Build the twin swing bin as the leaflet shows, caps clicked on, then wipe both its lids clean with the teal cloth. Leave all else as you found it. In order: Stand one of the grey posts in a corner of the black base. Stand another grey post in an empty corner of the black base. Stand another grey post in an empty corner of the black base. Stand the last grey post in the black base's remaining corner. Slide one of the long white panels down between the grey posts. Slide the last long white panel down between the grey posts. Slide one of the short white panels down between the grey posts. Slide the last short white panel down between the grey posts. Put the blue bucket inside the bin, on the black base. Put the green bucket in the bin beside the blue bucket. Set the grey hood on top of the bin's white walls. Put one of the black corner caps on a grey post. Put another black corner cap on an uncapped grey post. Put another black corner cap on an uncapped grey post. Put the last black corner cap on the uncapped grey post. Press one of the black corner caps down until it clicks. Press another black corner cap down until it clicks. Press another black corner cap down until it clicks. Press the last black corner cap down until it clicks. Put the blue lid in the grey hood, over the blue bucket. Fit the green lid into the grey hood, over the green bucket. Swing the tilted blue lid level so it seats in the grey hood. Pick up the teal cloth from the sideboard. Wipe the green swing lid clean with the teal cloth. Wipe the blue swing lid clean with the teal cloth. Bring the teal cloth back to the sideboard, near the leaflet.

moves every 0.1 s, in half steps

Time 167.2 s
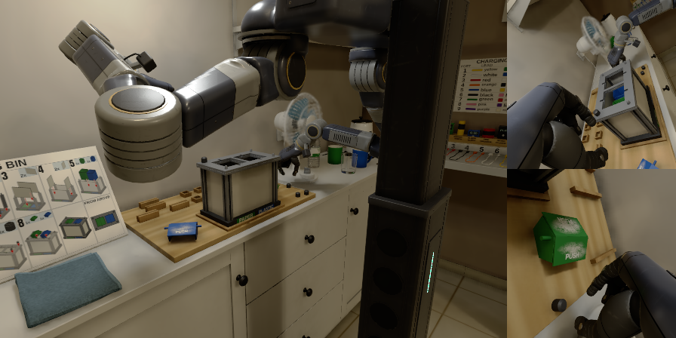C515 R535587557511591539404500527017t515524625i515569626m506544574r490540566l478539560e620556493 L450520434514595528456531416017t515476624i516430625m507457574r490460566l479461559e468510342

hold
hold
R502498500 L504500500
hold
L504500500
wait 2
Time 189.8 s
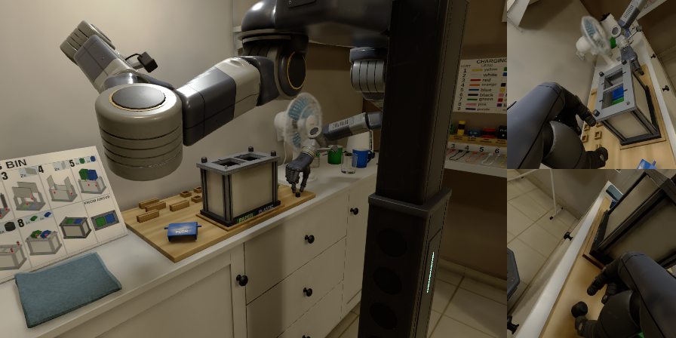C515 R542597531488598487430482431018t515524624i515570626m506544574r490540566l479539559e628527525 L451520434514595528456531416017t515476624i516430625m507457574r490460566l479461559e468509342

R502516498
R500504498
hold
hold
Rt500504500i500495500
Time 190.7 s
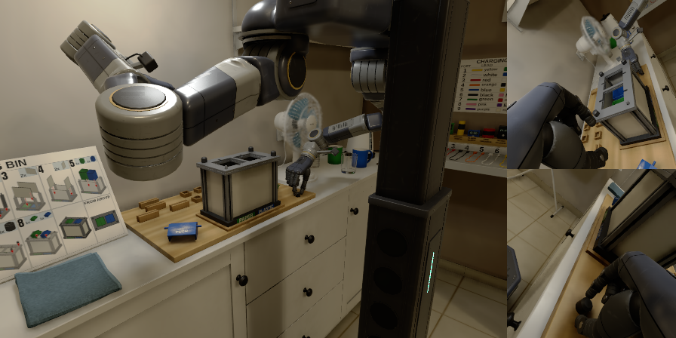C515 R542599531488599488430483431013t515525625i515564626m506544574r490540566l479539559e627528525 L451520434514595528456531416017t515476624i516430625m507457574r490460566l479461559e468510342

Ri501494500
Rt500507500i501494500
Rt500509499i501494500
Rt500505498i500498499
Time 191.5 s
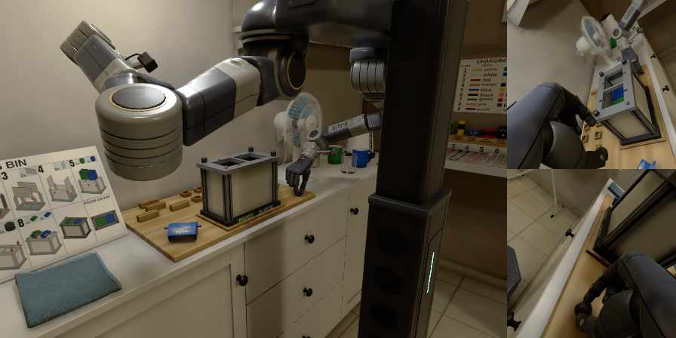C515 R542599531488599488430483431007t515528625i516556625m506544572r490540564l479539558e627528525 L451520434514595528456531416017t515476624i516430625m507457574r490460566l479461559e468510342

Rm500500497r500500497l501500498
Rm500500497r500500497l500500498
Rm500500497r500500497l500500498
hold
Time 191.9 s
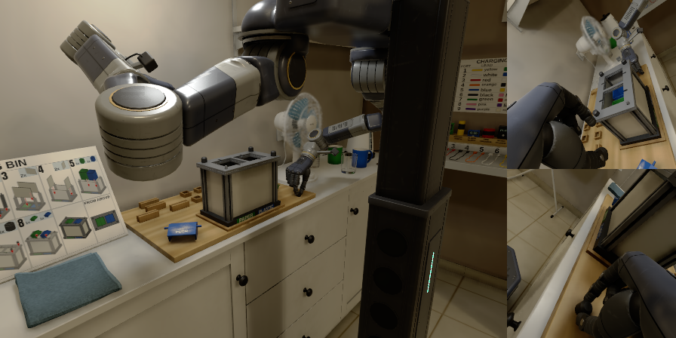C515 R542599531488599488430483431007t515529625i516557625m506544569r490540561l479539555e627528525 L451520434514595528456531416017t515476624i516430625m507457574r490460566l479461559e468509342

Rm500500497r500501498l501499500
Rt501514496
hold
hold
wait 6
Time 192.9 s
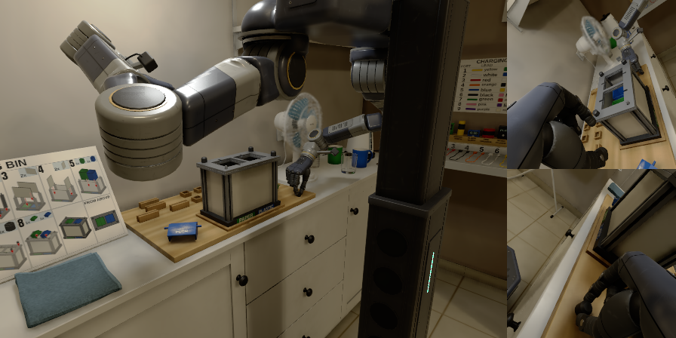C515 R542599531488599488430483431007t515528625i516556625m506544566r491541559l479538554e627528525 L451520434514595528456531416017t515476624i516430625m507457574r490460566l479461559e468509342

R500478498
R498454494
R487428485e513466511
R476410476e509458517
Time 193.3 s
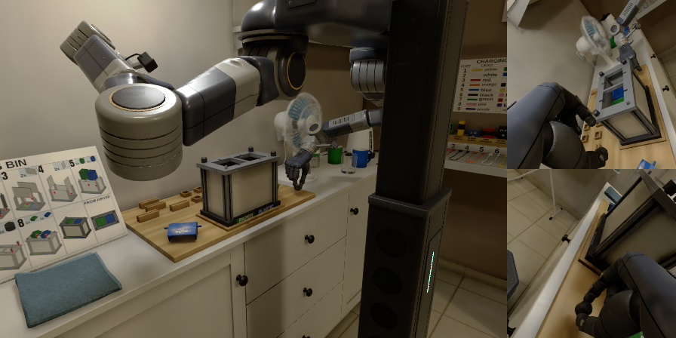C515 R540590529488598488430483431007t515528625i516556625m506544566r491541559l479538554e629524526 L451520435514595528456531416017t515476624i516430625m507457574r490460566l479461559e468509342

R470402470e503460520
R468402466e497462522
R468404464e492458527
R468404466e488458527
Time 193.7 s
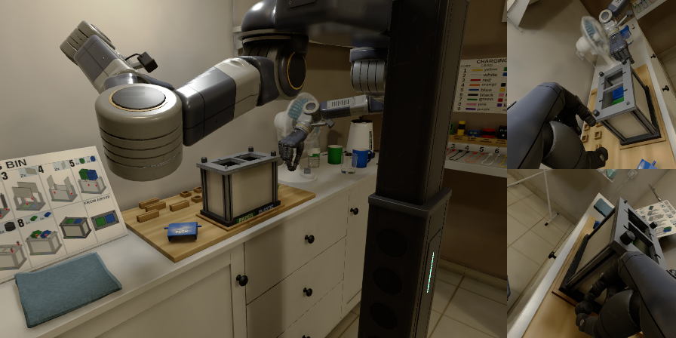C515 R533569523488599488430483431007t515528625i516556625m506544566r491541559l479538554e629514532 L451520434514595528456531416017t515476624i516430625m507457574r490460566l479461559e468510342

R468404466e484458527
R468404466e478454530
R463406462e470452532
R459410459e464454532
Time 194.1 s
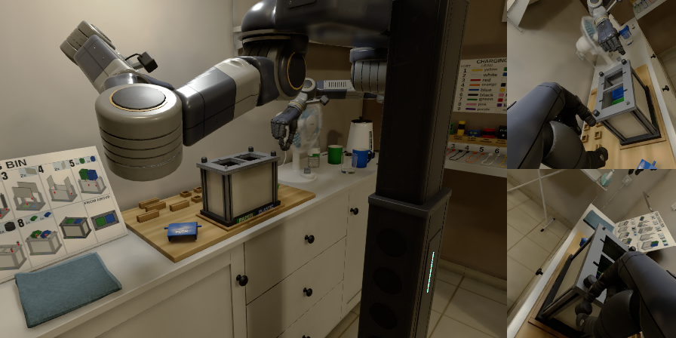C515 R525548515488599488430483431007t515528625i516556625m506544566r491541559l479538554e624504538 L451520434514595528456531416017t515476624i516430625m507457574r490460566l479461559e468510342

R449426449e446458536
R438444440e428460539
R431468430e414464538
R427488427e406468534
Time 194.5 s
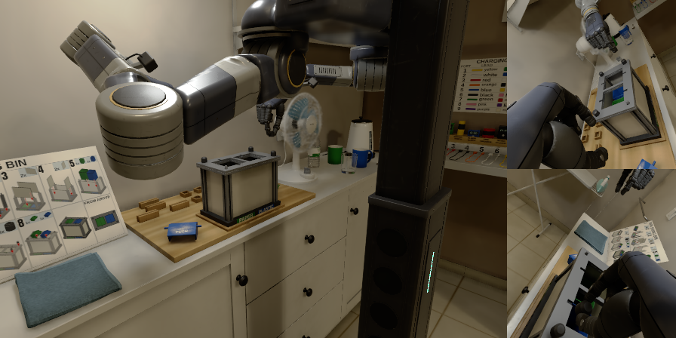C515 R514536504488599488430483431007t515528625i516556625m506544566r491541559l479538554e609494546 L451520434514595528456531416017t515476624i516430625m507457574r490460566l479461559e468509341

R425504425e396474527
R425514427e389478517
R425522429e388484509
R427530429e388486499
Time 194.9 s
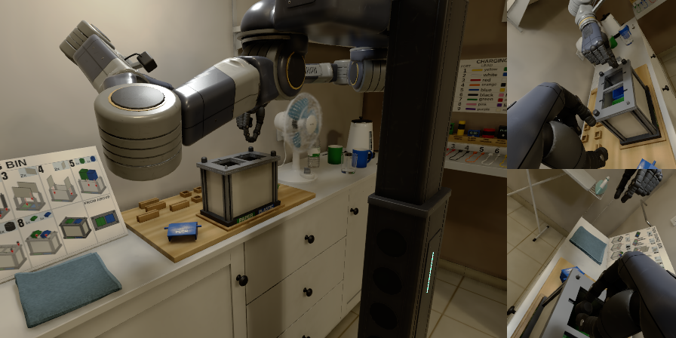C515 R495538486489599488430483431007t515528625i516556625m506544566r491541559l479538554e585489550 L450520434514595528456531416017t515476624i516430625m507457574r490460566l479461559e468509341

R431536430
R436538436
R451534451
R470528470
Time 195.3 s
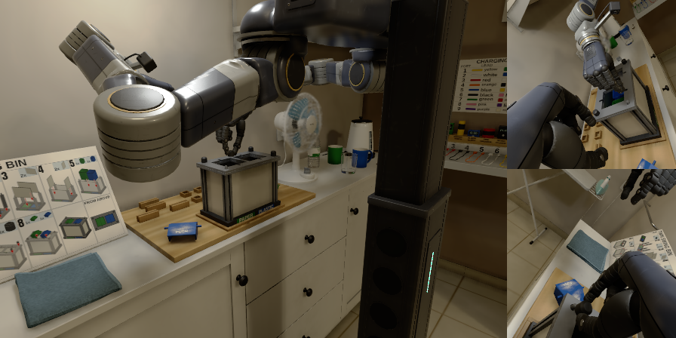C515 R481545472489599487430483431007t515528625i516556625m506544566r491541559l479538554e563488547 L450520434514595528456531416017t515476624i516430625m507457574r490460566l479461559e468510341

R487516489e478498493
Re492494497
hold
hold
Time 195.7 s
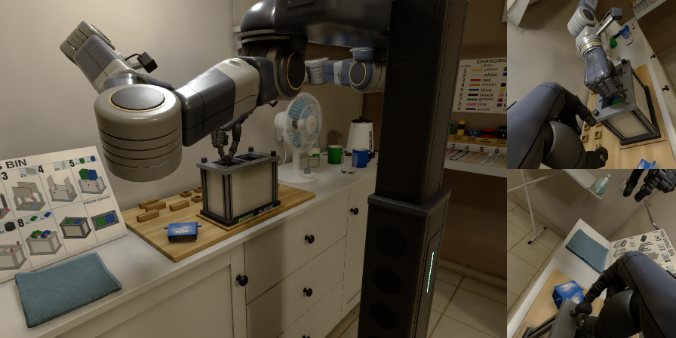C515 R479547470488598488430483431007t515528625i516556625m506544566r491541559l479538554e560488546 L451520434514595528456531416017t515476624i516430625m507457574r490460566l479461559e468510341

hold
hold
R500506496504500496500
R498512494508500493500
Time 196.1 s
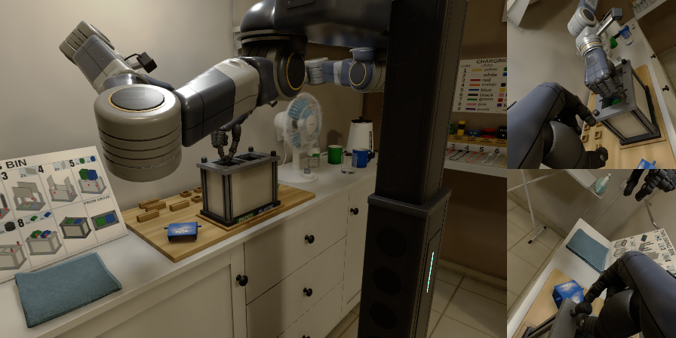C515 R479547470488599488430483431007t515528625i516556625m506544566r491541559l479538554e559487546 L450520434514595528456531416017t515476624i516430625m507457574r490460566l479461559e468510341

R498516496506500496500
R500516498502500498500
R504514500
R504512500
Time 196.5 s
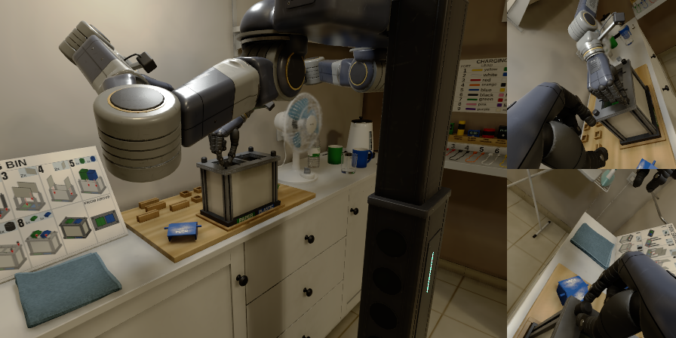C515 R478551470492599491429488430007t515528625i516556625m506544566r491541559l479538554e556488545 L450520434514595528456531416017t515476624i516430625m507457574r490460566l479461559e468510341

hold
hold
R504500500
hold
hold
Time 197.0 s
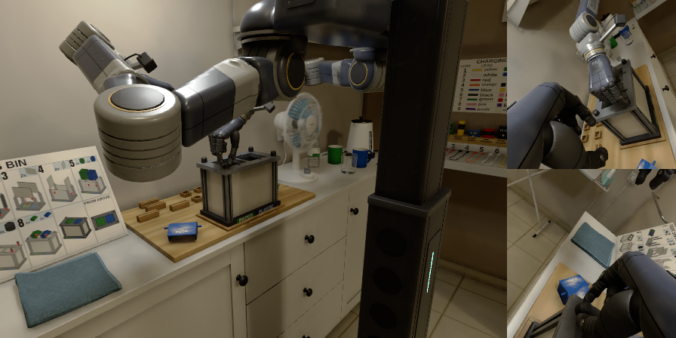C515 R478552470492599491429488430007t515528625i516556625m506544566r491541559l479538554e556488545 L450520434514595528456531416017t515476624i516430625m507457574r490460566l479461559e468510341

hold
hold
R504498500
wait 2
Rt501511497i502489496
Rt500504499i500496499
Rt500499500i500501500
R504500500t500498500i500502500
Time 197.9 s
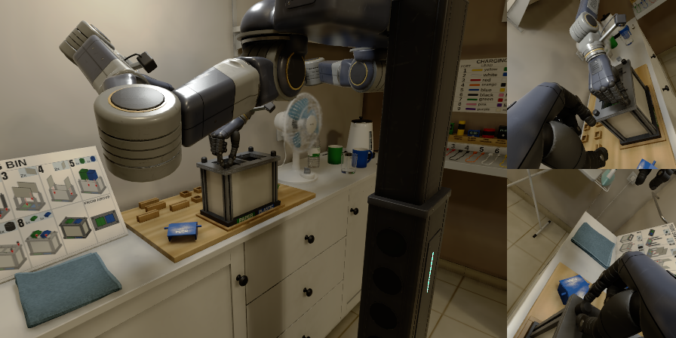C515 R478552470492599491429488430009t515527625i516557625m506544566r491541559l479538554e556488545 L450520434514595528456531416017t515476624i516430625m507457574r490460566l479461559e468510341

Rt500497500i499503500
Rt500496500i499504500
Rt500495500i499510500m500500502r500500502l500500502
Rt500499500l500500503
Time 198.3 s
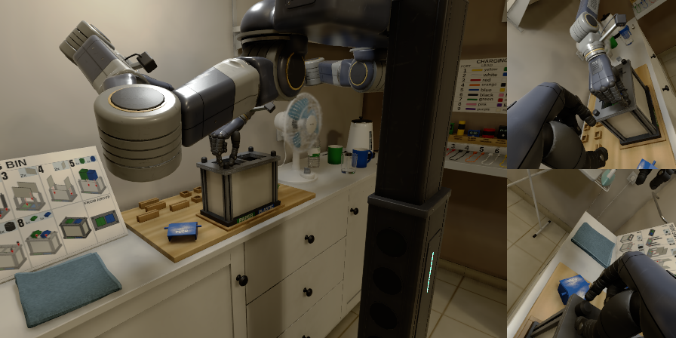C515 R478552470492599491429488430015t515523625i515562625m506544566r491541559l479538555e556488545 L450520434514595528456531416017t515476624i516430625m507457574r490460566l479461559e468510341

Rt500501500m500498505r499501504
Ri500503500m500498505r499500504
Rm500499504r499501503l500500501
Rt500501500m500500502r500500502l500500501
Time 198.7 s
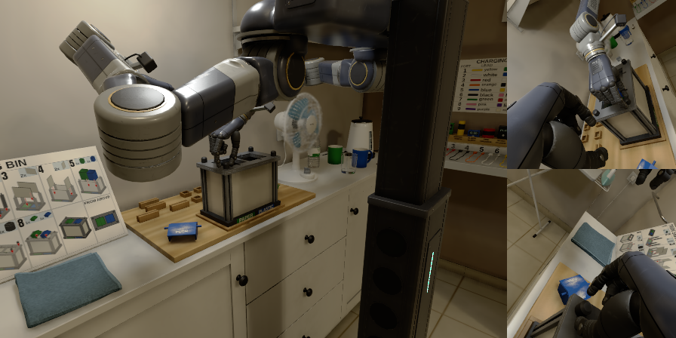C515 R478552470492599491429488430017t515524625i515569625m506542572r490541564l479538558e556488545 L450520434514595528456531416017t515476624i516430625m507457574r490460566l479461559e468510341

R504496500m500501502r500500502
R504484500l500501501
R502472500m500501502
R502468500r500499501l500501501
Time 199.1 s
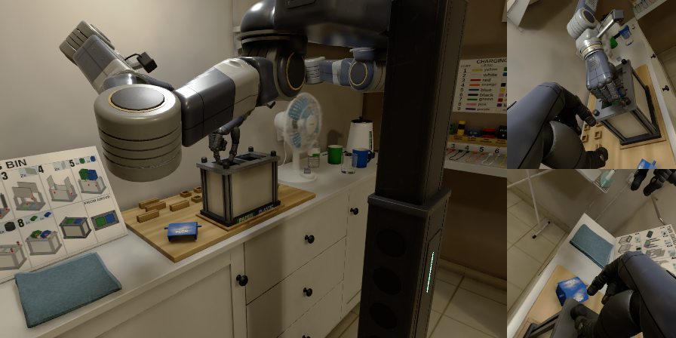C515 R478549470492599491429488430017t515524625i515569625m507543573r490541565l478539559e556487545 L450520434514595528456531416017t515476624i516430625m507457574r490460566l479461559e468510341

R504470502
R504480500
hold
hold
hold
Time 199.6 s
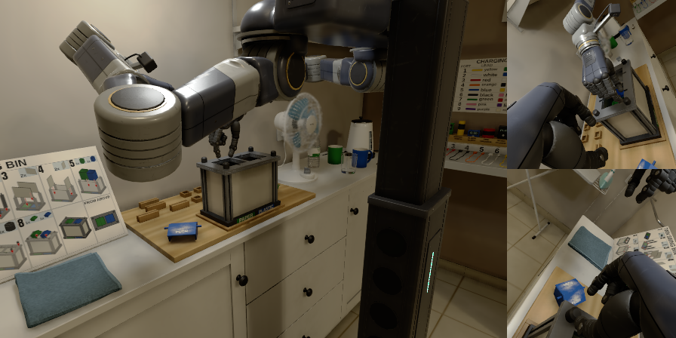C515 R479545470492599491429488430017t515524625i515569625m507543574r490540566l478539559e557485545 L450520434514595528456531416017t515476624i516430625m507457574r490460566l479461559e468510341

R502498500506500494500t500506500i500496500e483480491
R500496500511500489500
R500496498513500489500t500506500i500495500
R502498498511500489500t500505500i500495500
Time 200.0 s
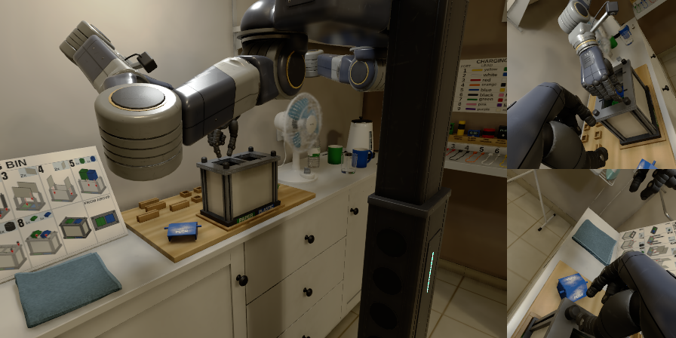C515 R478545470498600498429497430010t515530625i515566625m507543574r490540566l478539559e553480542 L450520434514595528456531416017t515476624i516430625m507457574r490460566l479461559e468509341

R502498500508500493500t500505500i500495500
Rt500505500i500495500
Rt500505500i501495500
Rt500505500i501495500
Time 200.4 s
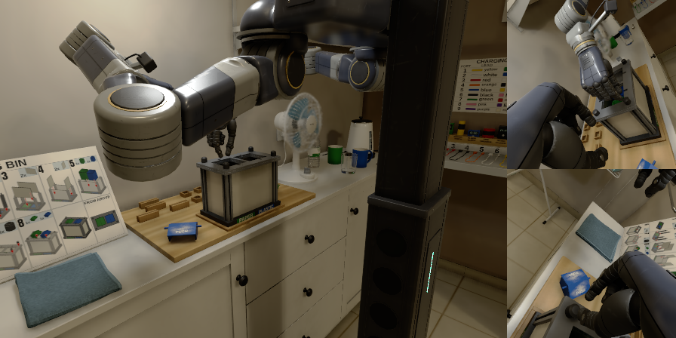C515 R478545470501600501429501430001t515535625i516560626m507543574r490540566l478539559e551479541 L450520434514595528456531416017t515476624i516430625m507457574r490460566l479461559e468509341

Rt500505500i501495500
Rt499505500i500495500
Rt499505500i500495500
Rt500503500i500495500
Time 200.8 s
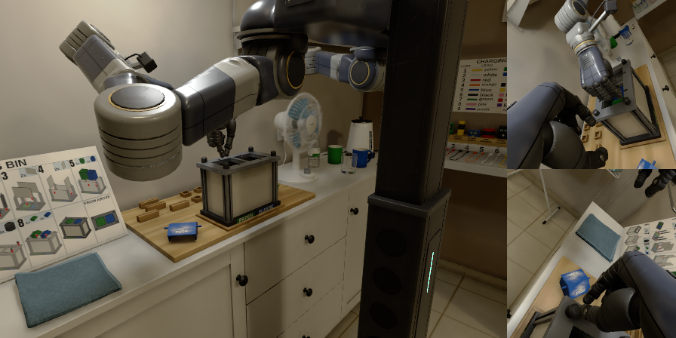C515 R478545470501600501429501430000t515541625i516555626m506543574r490540566l478539559e551479541 L450520434514595528456531416017t515476624i516430625m507457574r490460566l479461559e468509341

Rt501506498i501495498m500500499r500500499
Rt501511496i502490496m500500497r500500497l501500497
Rt501510497
Rt500503499i500499500m500500497r500500497
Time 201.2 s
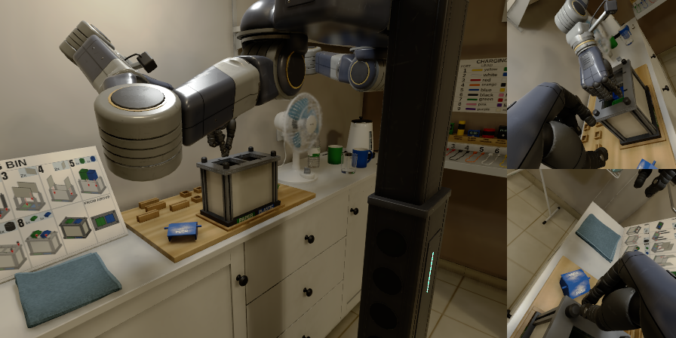C515 R478545470501600501429501430000t515540625i517550625m507544572r490540564l479539557e551479541 L450520434514595528456531416017t515476624i516430625m507457574r490460566l479461559e468509341

Rt501502499i500501500m500500499r500501499
Rm500500501r500500501l500500501
Rt501506498i501497499
Rt500504499i500500499r500500501
Rt500503499i500501500m500500501r500500501l500500501
Rm500500502r500500501l500500501
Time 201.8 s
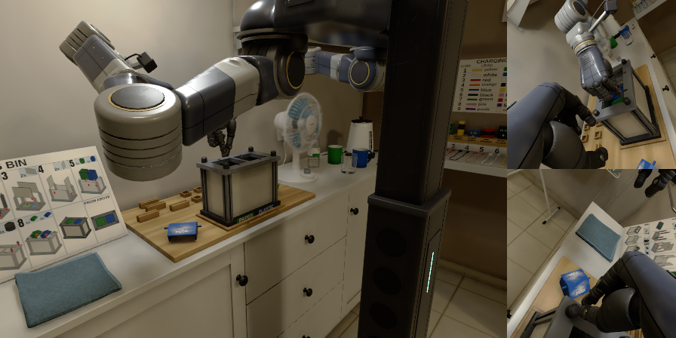C515 R478545470501600501429501430000t515539625i517550625m506543573r490540565l478539558e551479541 L450520434514595528456531416017t515476624i516430625m507457574r490460566l479461559e468509341

Ri500502500l500500501
Rr500500501l500500501
hold
hold
hold
hold
hold
hold
hold
hold
hold
hold
hold
hold
hold
hold
hold
hold
hold
hold
hold
Rt500503499
hold
hold
hold
Ri500501500
Rt500504499
hold
Rt500503499i500502500
hold
hold
hold
hold
Rt501504499i500501500
hold
hold
Rt500504499
Ri500502500
hold
Rt500503499
hold
hold
Rt500504499
hold
hold
hold
Rt500503499
hold
hold
hold
Rt500504499
hold
hold
hold
Rt500503499
hold
hold
hold
hold
hold
hold
Rm500500499r500500499
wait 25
R504510500
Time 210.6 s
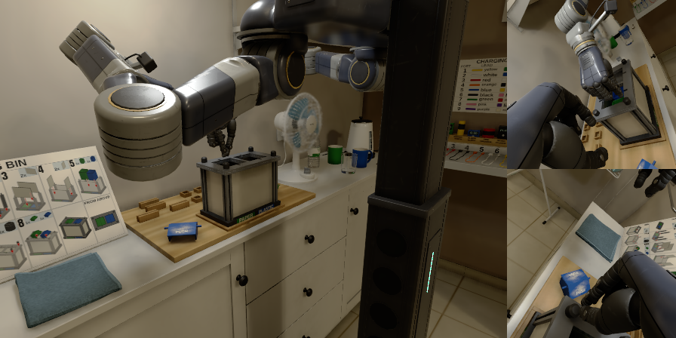C515 R478545470501600501429501430000t514538625i518550625m507543573r490540565l478539559e551479541 L450520434514595528456531416017t515476624i516430625m507457574r490460566l479461559e468509341

R506522500
R506526500
R504524500
R502522500e494504496
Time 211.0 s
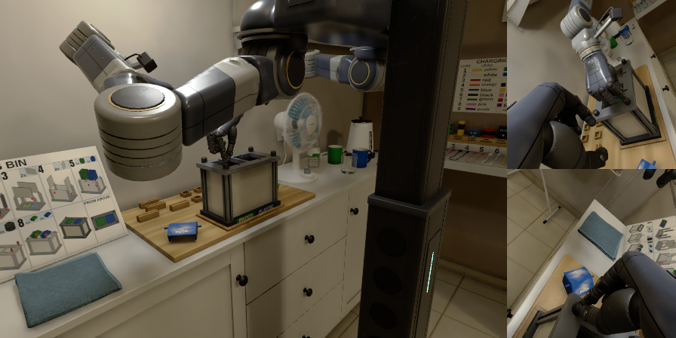C515 R478550470500600501429501430000t514539625i518550625m507543573r490540565l478539559e550481541 L450520434514595528456531416017t515476624i516430625m507457574r490460566l479461559e468509341

R504520502t501505499i499500500e494506496
R506520502502500498500t501513497i500495498m500500499r500500499l501500499e496512500
R504516504t502514497m500500497r500501498l501500497e498508500
R504504504i501494497r500500497e500500500
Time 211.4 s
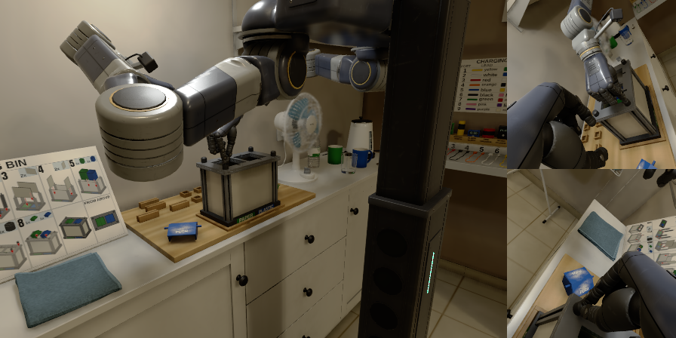C515 R478550470500600501429501430000t513541625i517550625m507544571r490540563l479539557e550481541 L451520434514595528456531416017t515476624i516430625m507457574r490460566l479461559e468510342

R502488506m500500497r500500497e502496500
R493474511t502502499i500501500r500501498l500501498e506490502
R481466521m500500501r500501501l500500501
R465476540t502503499i500501500m500500503r500500503l500500502
